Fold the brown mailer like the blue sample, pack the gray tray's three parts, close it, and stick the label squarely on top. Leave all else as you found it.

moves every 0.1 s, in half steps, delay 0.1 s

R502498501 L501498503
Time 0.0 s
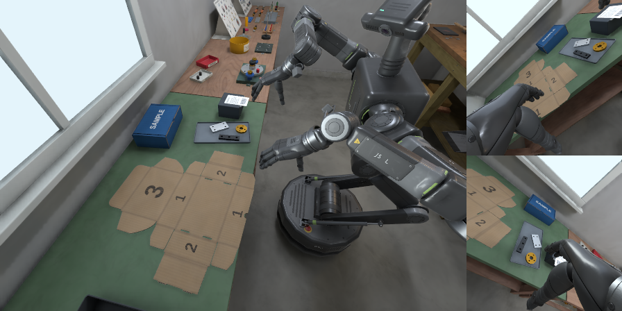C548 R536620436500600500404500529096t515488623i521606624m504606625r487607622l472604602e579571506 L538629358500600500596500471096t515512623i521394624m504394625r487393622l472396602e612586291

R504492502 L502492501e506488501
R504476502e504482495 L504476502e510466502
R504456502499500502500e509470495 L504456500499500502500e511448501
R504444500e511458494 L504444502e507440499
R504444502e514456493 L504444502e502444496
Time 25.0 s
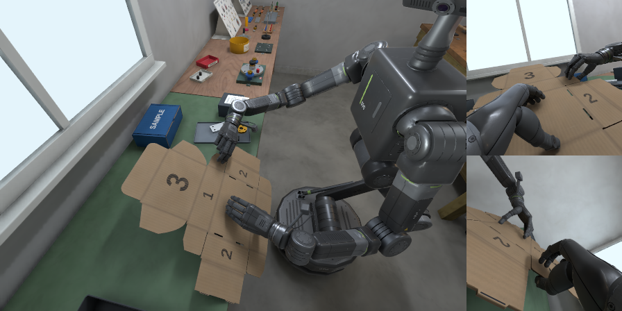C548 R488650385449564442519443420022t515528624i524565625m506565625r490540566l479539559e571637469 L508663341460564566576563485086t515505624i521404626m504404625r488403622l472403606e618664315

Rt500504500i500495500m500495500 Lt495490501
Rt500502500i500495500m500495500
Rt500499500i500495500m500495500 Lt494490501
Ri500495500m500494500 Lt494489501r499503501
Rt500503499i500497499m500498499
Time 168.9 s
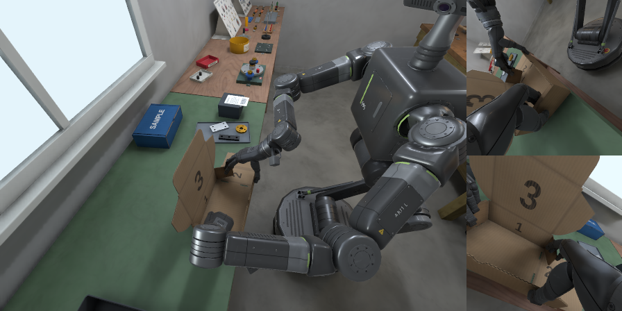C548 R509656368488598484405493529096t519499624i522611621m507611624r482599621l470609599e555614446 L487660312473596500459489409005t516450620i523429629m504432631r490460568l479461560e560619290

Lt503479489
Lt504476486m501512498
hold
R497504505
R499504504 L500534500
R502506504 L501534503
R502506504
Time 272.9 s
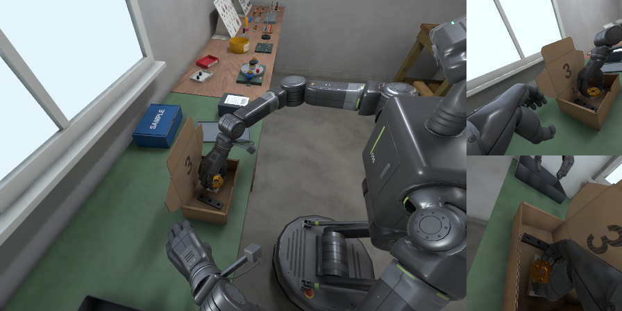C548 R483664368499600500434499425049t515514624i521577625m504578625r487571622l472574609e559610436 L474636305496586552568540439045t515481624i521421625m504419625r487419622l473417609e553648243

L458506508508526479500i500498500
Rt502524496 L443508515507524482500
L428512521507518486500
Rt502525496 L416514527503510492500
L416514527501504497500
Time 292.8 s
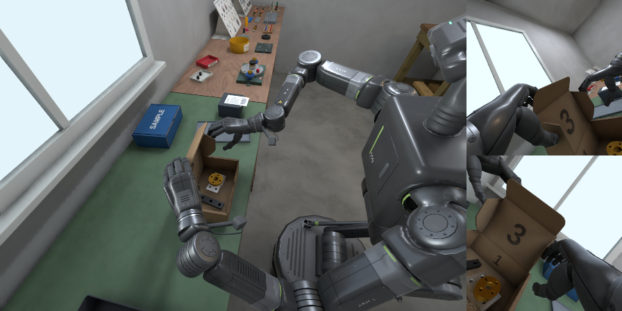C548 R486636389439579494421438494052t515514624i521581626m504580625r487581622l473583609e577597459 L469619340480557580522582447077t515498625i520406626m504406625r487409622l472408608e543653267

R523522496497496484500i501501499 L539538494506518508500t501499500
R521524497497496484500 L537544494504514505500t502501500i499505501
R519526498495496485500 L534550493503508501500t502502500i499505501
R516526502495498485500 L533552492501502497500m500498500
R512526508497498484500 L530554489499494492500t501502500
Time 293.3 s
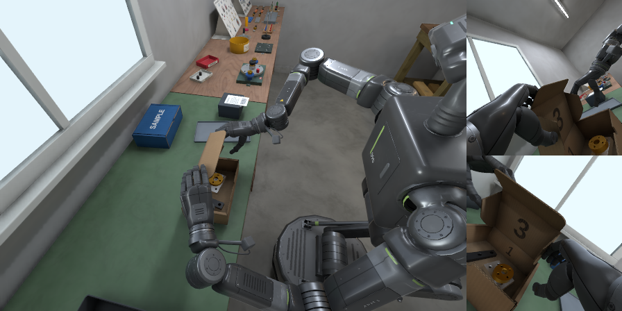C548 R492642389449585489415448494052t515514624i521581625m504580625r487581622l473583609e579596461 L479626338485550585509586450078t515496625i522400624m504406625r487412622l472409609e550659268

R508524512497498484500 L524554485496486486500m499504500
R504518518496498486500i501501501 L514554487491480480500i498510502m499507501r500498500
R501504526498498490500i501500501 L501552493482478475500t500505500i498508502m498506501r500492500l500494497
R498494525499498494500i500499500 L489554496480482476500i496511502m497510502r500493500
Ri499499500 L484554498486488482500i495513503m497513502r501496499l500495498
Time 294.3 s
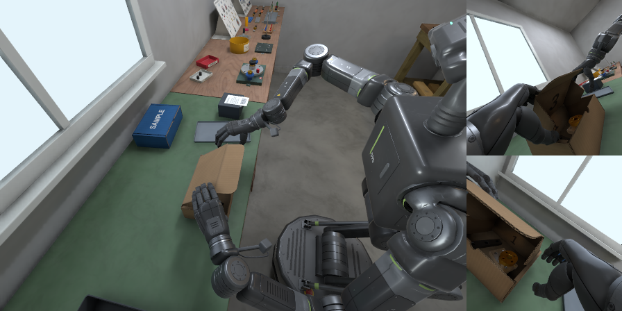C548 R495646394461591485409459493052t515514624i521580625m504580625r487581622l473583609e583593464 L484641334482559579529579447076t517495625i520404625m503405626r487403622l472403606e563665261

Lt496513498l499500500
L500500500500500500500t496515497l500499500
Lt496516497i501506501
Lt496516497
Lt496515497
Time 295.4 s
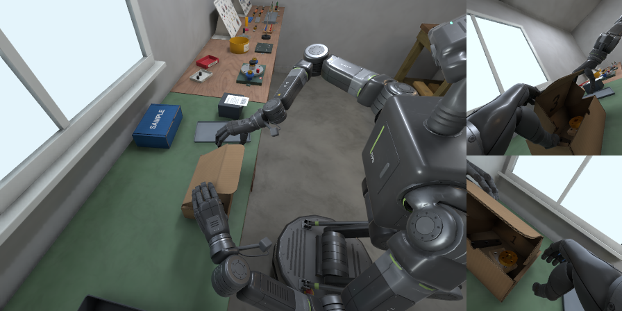C548 R495646394460591485409459493052t515514624i521580625m504580625r487581622l473583609e583593464 L484640335482559579530579447079t516499624i521406626m504405626r487404621l472403606e562665261

Lt496520495
R500498500 Li501501499
Li501501499
R508492507
R521482523501502497500 Lt496518495
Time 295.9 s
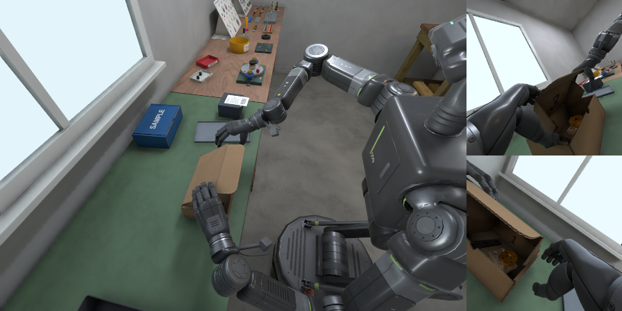C548 R495646394461591485409459493052t515514624i521580625m504580625r487581622l473583609e583593464 L484641335482560578530579446078t516498625i521405625m504405626r487404621l472403606e562665261

R538472527501504493500 Lt496517495i500500501
R551470506504508485500 Lt496516496
R564470480506512480500e502446495 Lt496516496
R574468465507514473500
R583466461510516469500
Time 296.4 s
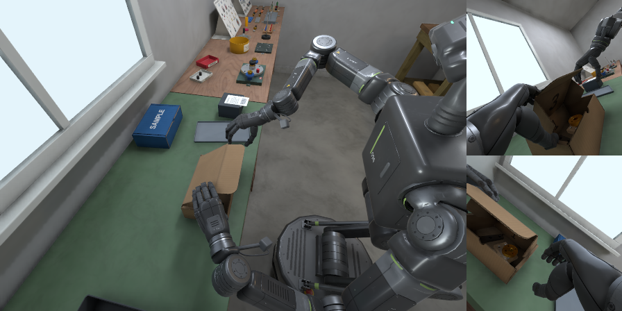C548 R507640396470595490405469499052t515514624i521580625m504580625r487581622l473583609e588586466 L484641335482560578530579446079t516498624i521404625m504405626r487404621l472403606e562665260

R587468459511516466500
R582466452509516467500e467434456
R569466439507514466500
R548470422506510469500
R522476407502506475500 Li500502501
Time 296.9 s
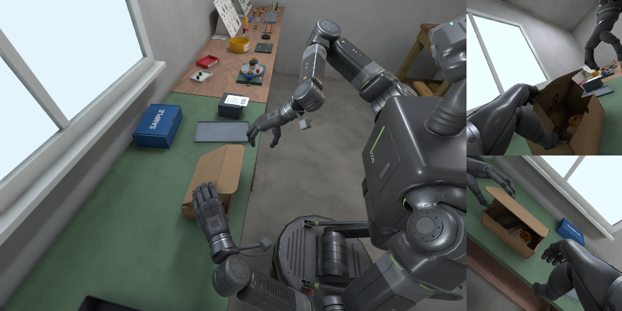C548 R528632384496600499401496510052t515514624i521580625m504580625r487581622l473583609e581571457 L484641335482560578530579446079t516498623i521403625m504405626r487404621l472403606e562665261

R503484398500502480500e431468410
R488488396499500487500e436476406 Li500503500
R479492395499500492500e441482403
R476496397
R476496397498500496500
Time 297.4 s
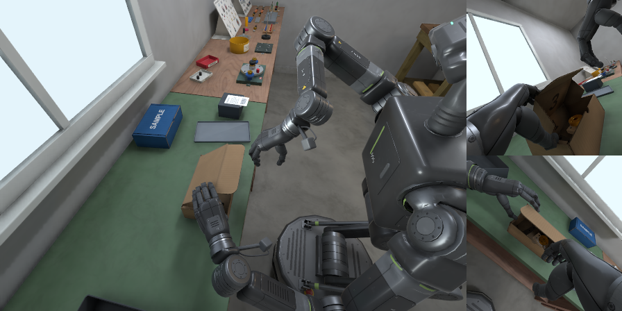C548 R527629359509600499401509512052t515514624i521580625m504580625r487581622l473583609e565563435 L484641335482560578530579446079t516498623i521404625m504405626r487404621l472403606e562665261

R477498399
R474498417499500498500
R470500458
R471504493499500503500
R481510506498498505500
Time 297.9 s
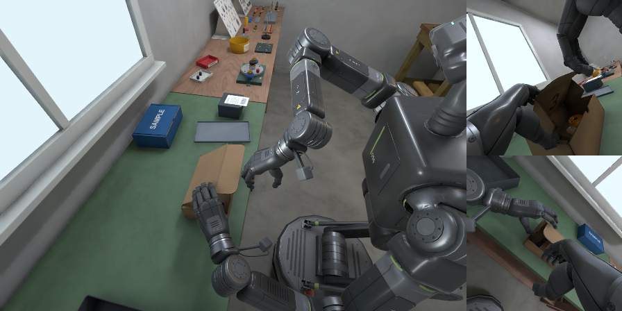C548 R520629340511599499401511512052t515514624i521580625m504580625r487581622l473583609e556564414 L484641335482560578530579446078t516497623i521404625m504405626r487404621l472403606e562665261

R494524505500500511500e498502496
R499542503502500519500e496504491 Li499503501
R496556502502500525500e492512486
R488560503501500522500
R476556506502500514500
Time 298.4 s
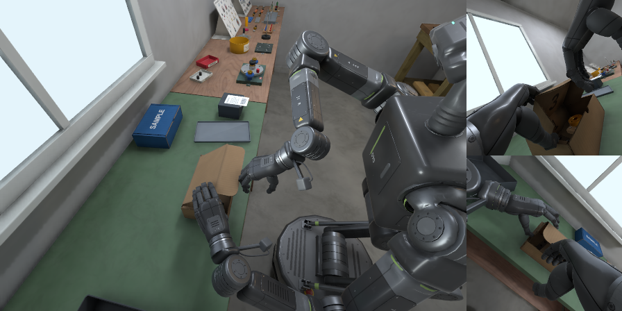C548 R518638340497600500401497512051t515514624i521580625m504579625r487581622l473583609e555566413 L484641335482560578530579446078t515497623i520404626m504405626r487404621l472403606e562665261

R465546509501500508500 Li500504500
R457540511501500508500m500504501
R452536510502500514500m500507501
R458530510501500517500e490532498 Li501505501
R475514507m499508500e494524501
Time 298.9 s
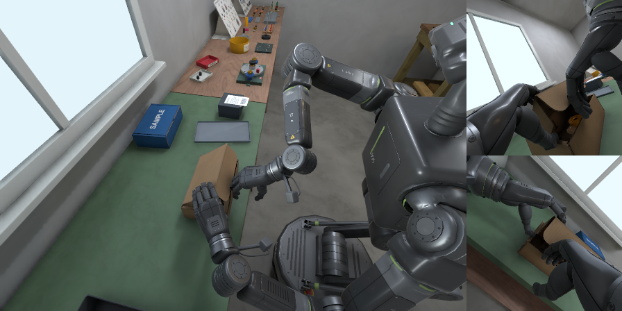C548 R509649342486599502402486511050t515514624i521580625m504577625r487581622l473583609e552573411 L484641335482560578530579446079t516498623i520403625m504405626r487404621l472403606e562665261

Rm499508500 Li501506501
Li501506501
hold
Li501507501
R495496504501500502500 L500512500496502500500t498504500i501504501m500504500r500504500l500501500
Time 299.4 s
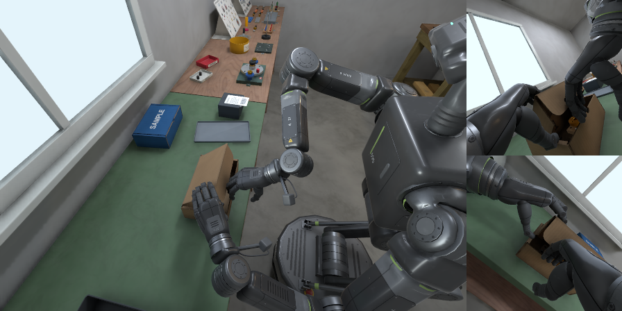C548 R507651342483599502402483511052t515513624i521580625m504581625r487581622l473583609e551576411 L484641335482560578530579446079t516498623i521403625m504405626r487404621l472403606e562665261

R494500505502500510500e497510499 L499516503488506497500t498495501i500502501m500509500r500510500l500505502
R494502505503500516500m500504500e495522498 L500520504482512493500t499493501m500512500r500512500l500507503
R495504504501500517500e495526502 L500520509476516491500t499493501i500510502m500501500r500502500l500503502
R495502504500502515500e495526498 L500518511474516492500t500478499i500520502m500505500
R495502504502502514500m501504501e495526498 L500518511474516492500t502463492i499528500m500510499
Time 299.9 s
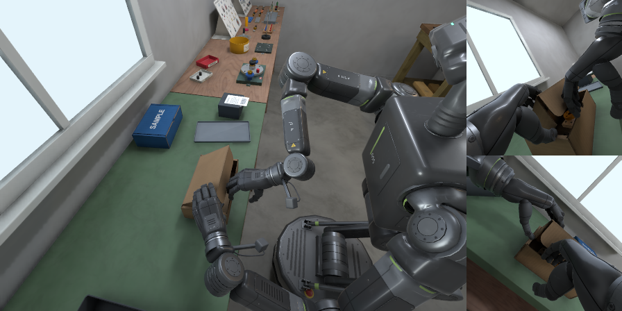C548 R506652342473596503404473511052t515513624i521580625m504581625r487581622l473583609e550580411 L484643334491569572528571436067t516488625i521403625m504410625r487413622l472409609e558662259

R495502504502500514500 L502514510474516492500t502471494i499522500m500507499
R498500505501500513500e496524502 L501514508473514494500t502479492i499525496m500514498r500502500l500501500
R499500503500500511500e496528502 L501514508473514494500t501494498i499522497m500512499r500507500l500506500
R503498503501500508500e497528503 L501514508472516495500t500501500i499516498m500510500r500513500l500511500
R505496502m499508501e499520503 L502512504474514496500t499504501i500509500m500504501r500514500l499512499
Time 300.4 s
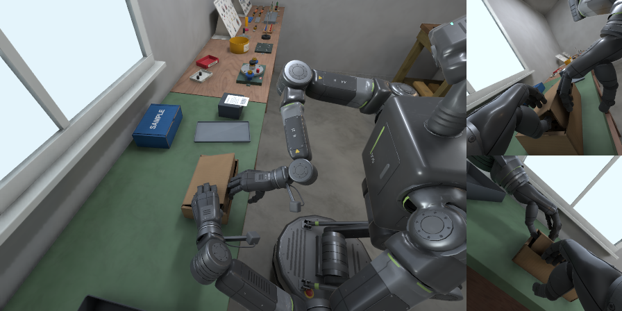C548 R506653342463593504408463511050t515513624i521580625m505578625r487581622l473583609e549586411 L485646336503582558521556420028t516466622i521421625m504424624r487416622l473415610e549654258

L503510501483508497500t499507501i500503500m500501501
R497494503501502502500m499509501 Lt500505501m500500501
Rm499509500 Lt500503500i500502499
Lt500502500i500502500m500501501
Rm500510500 Lt500502500i500501500m500501500
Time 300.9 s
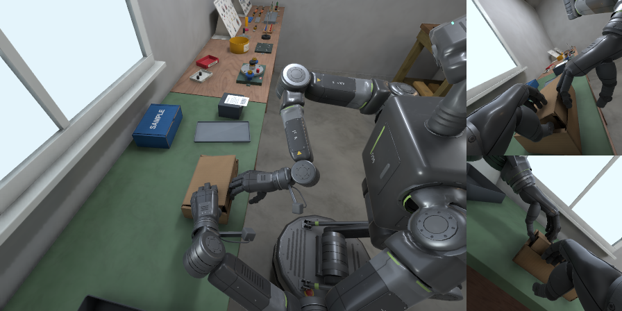C548 R507653342461592505409461511051t515513624i521580625m504578625r487581622l473583609e549588411 L485646336507586551518549415040t514477624i521422625m504423625r487427622l472425609e544650258

Lt501502500
R498494505t500501500i500499500m500505500r500498500l500499500 Lm500500501
R510480507t500507500i500493500m500497500r500493500l500494500 L501504497t501504501i500499500m500499501r500498500l500498501
R526462508t500510500m500496500r500495500l500490500 L502496490t501509501i500495500m500494501r500492500l501495501
R531460510t500505500i500495500r500494499l500496500 L503468488496500500500t501515501i500492500m500491500r500486500l501490501
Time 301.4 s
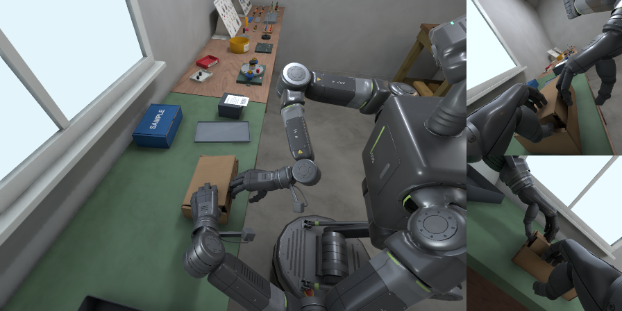C548 R509649343461592505409461511041t515519624i521575625m504577625r487576622l473577609e549587412 L485646335507586550518548414042t515478624i521420626m504421625r487424622l472422610e544650258

R524470514500498500500t500503500i500495500m500495500r500495499l500496500 L507432486496498500500t500517501i500492500m500491500r500487500l501489499
R513480525499498503500t500502500m500495500r500496500l500497500 L508428494491496500500m500495500r500493500
R505486541500496504500t501500500i500499500m500499500e514482540 L511452506487494499500i500498500l500496499
R501488556501496506500t501508498i500496499m500498499l500499500 L514480518477490497500l500499500
R497486567501496506500t500501500i500499500m500498500 L520490526469486499500l500499500
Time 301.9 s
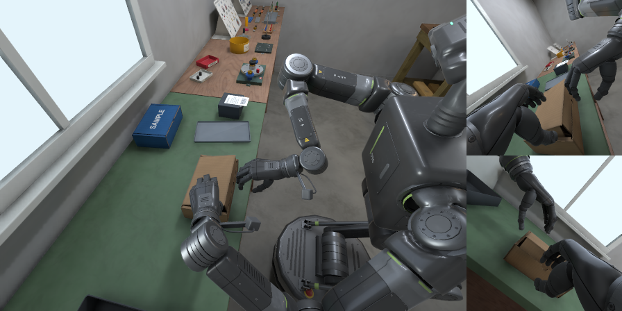C548 R511645349459591504409459509034t515522624i521570625m504572625r487571622l472572609e551584418 L487635334506590544520542411067t515494625i521412626m504413625r487412622l473411609e540644256

R497484571501496506500t500505500i500496500m500498500 L522492530464484498500
R499484575501494506500t499497501i500502500m500500501e538484575 L523494531464484498500
R498486573499494507500t500498500i500502500m500499500e542484575 L521494532463484497500
R497486571499494507500e546490574 L522494534463486497500
R498486573501494506500t500499500e551492569 L520496535464484498500
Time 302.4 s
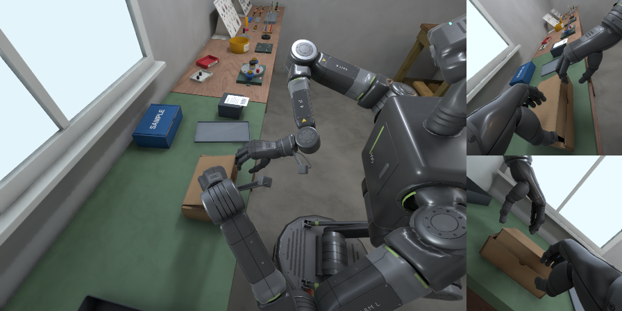C548 R510641367454589502412454505031t515524624i521570625m504570625r487571622l472572609e559580436 L491634340505599515534512407067t515495625i521412626m504413625r487412622l473410609e533637259

R498486573501494508500e554492568 L520498535464484498500
R498484573500496509500e559496568 L520498535464484498500
R500486572499494507500m500501500e564502565 L520504535466486498500
R497484571501494506500e568500564 L517518528473488499500
R497486571501494506500e569500557 L510536517482492499500
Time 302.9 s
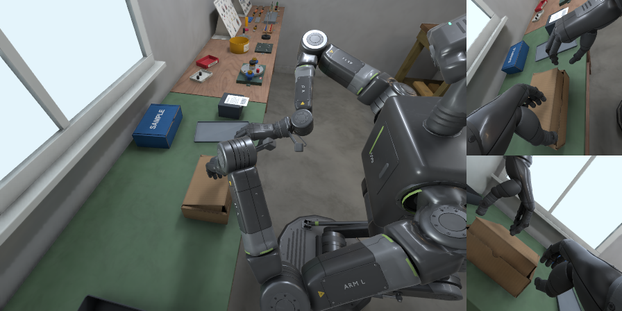C548 R509638385448585500415448500031t515523624i521570625m504570625r487571622l472572609e574578453 L496635348507599485546484413067t515495625i521412626m504413625r487412622l473410609e524628272

R496484570501496508500 L505548506e508516503
R498484569500496509500 L502550499
R496482570500494509500 L503548497
R498490569501494506500e580534547 L501550497
R497490552e559532533 L499536498
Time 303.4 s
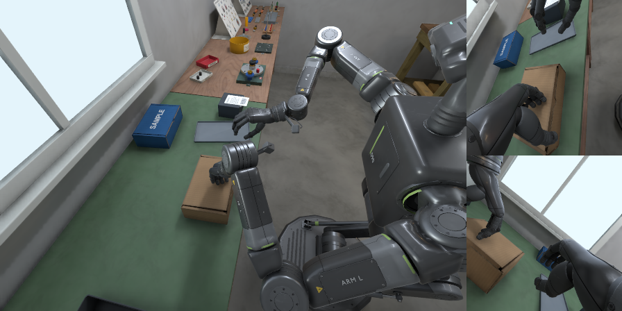C548 R508634403442582497418442496032t515523624i521570625m504570625r487571622l472572609e592579467 L497646349507598480548479415067t515495625i521414626m504413625r487412622l473410609e525631274

R500494524 Li500498500
L502512495497500499500i500496500
R498498496 Li500495500m500498500
Li500494500
L500512496
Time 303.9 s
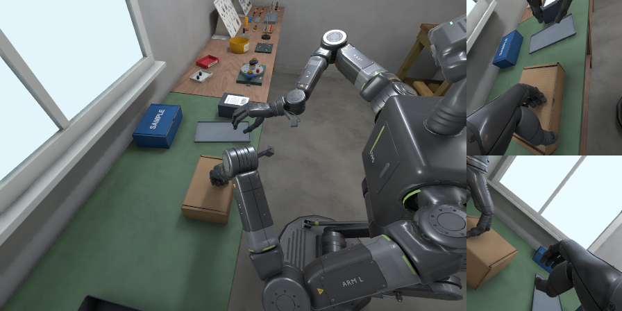C548 R507633408442581497419441495032t515523624i521570625m504570625r487571622l472572609e600583471 L497648349506598481548480415066t515495625i521415625m504413625r487412622l473410609e526633273

Li499493500
R499498498
R498498496 Li499492500
Lm500498501
Li499491500
Lm500498500
hold
L500502496t500498500i500500499m500503500r500504500l500504500
L497472493t500496500i500503500m500505500r500505500l500505500
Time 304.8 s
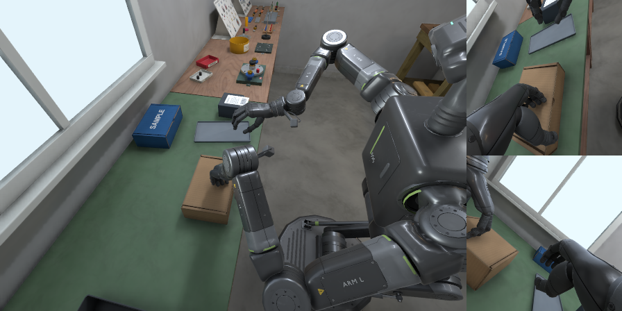C548 R507633408441581497419441495032t515523624i521570625m504570625r487571622l472572609e599583471 L497648349506598481548480415066t515495625i521415626m504412625r487412622l473410609e526633273

L496446491i500504500r500505500l500505500
L498452495t500497500i500505500m500505500r500504500
L503478497t500497500r500502500
Lt500496500
Lt500500499
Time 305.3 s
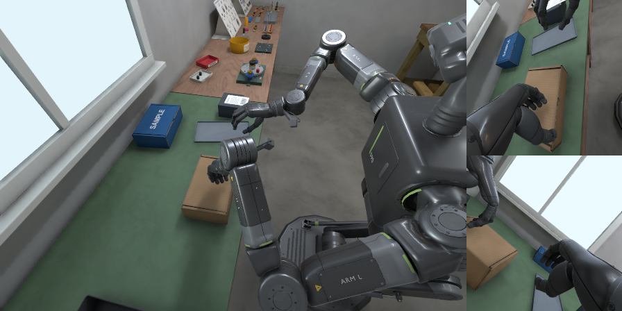C548 R507633408442581497419441495032t515523624i521570625m504570625r487571622l472572609e599583471 L496641348507598479548478415054t515488624i521420625m504419625r487419622l473417609e524628274

Lt500494500i500504500m500502500
Lt500498500i500500501m500501500
Lt500499500i500499500m500499500
Re509532509 Lm500499500
Re512554512
Re515560513
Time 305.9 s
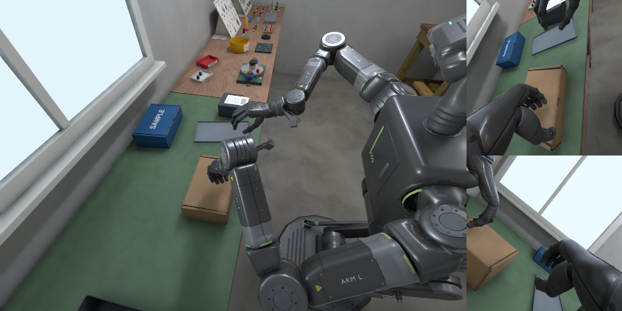C548 R507633408442581497419442495032t515523624i521570625m504570625r487571622l472572609e600585472 L496641348507598479548479415052t515486624i521420625m504420625r487419622l473417609e524628274

Re512562508
Re511562506
Re512560503
Re512558501
Re510556498
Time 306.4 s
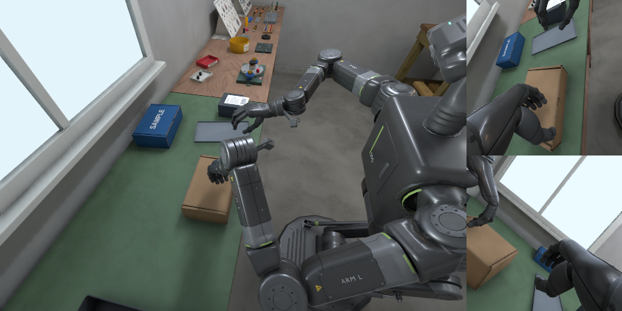C548 R507633408442581497419442495032t515523624i521570625m504570625r487571622l472572609e603603473 L496641348507598479548479415052t515487624i521420625m504420625r487419622l473417609e524628274

Re509558496
Re507558492
Re507560490
Re508560488
R501498497e506564484
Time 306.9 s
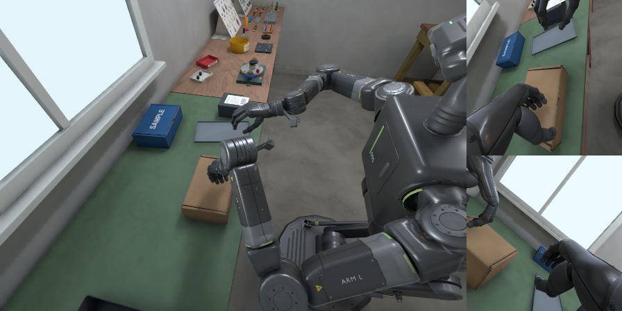C548 R507634408442581497419442495032t515523624i521570625m504570625r487571622l472572609e605615472 L496641348507598479548478415052t515487624i521420625m504420625r487419622l473417609e524628274

Re506566480
Re505568476
Re505570472
Re504574465
Re503574457 L502498499
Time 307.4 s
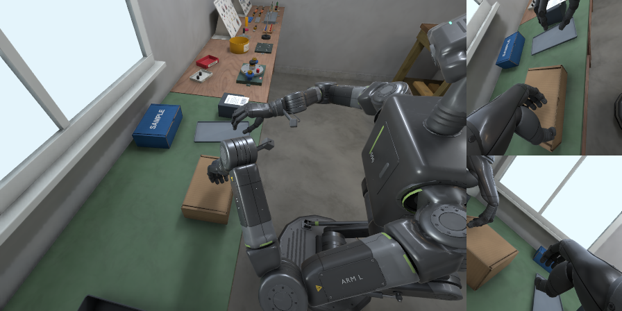C548 R507634408442581497419442495032t515523624i521570625m504570625r487571622l472572609e606632466 L496641348507598479548478415052t515487624i521420625m504420625r487419622l473417609e524628274

Re500576452
Re499576444
Re496574438
Re497550453
hold
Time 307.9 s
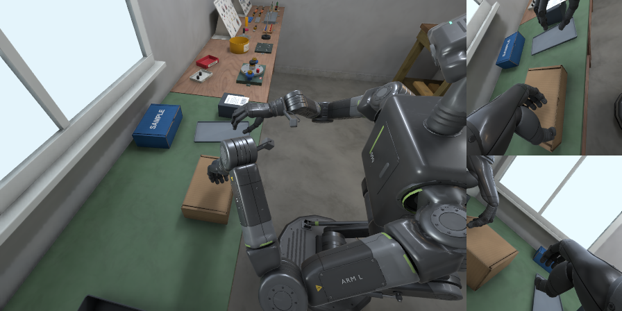C548 R507634408442581497419442495032t515523624i521570625m504570625r487571622l472572609e606652451 L496641348507598479548479415052t515487624i521420625m504420625r487419622l473417609e524628274

hold
R504496505 L501498497
R520496535500504504500 L493494490
R537498569501510506500 L483490481
R546498589501512506500 L479488477
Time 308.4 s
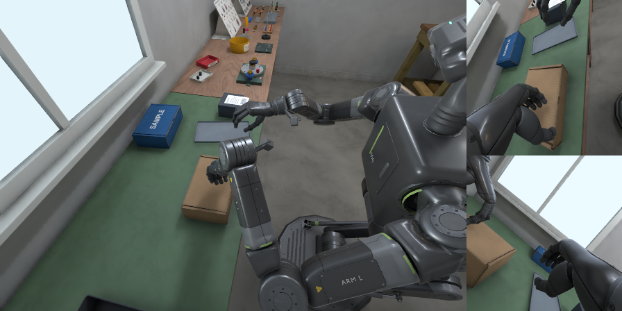C548 R509633412440580498420440497032t515523624i521570625m504570625r487571622l472572609e609652452 L495640347507598479548478415052t515487624i521420625m504420625r487419622l473417609e524628274

R547496591501512508500 L480488476
R547496591501514508500 L479490477
R546498589501514506500 L478488475
R546498589501514506500 L478488475
R546498589501514506500 L478488475
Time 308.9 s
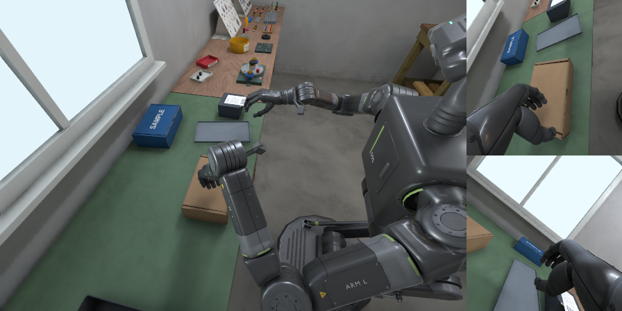C548 R521633436436576505424435506032t515523624i521570625m504570625r487571622l472572609e633646461 L489638341507598479548479415052t515487624i521420625m504420625r487419622l473417609e524626271

R546498589501514508500 L479488477
R547496591501514508500 L478488475
R547496591501514508500 L478490475
R544498588501514506500 L478490475
R535506583502512505500 L478488475
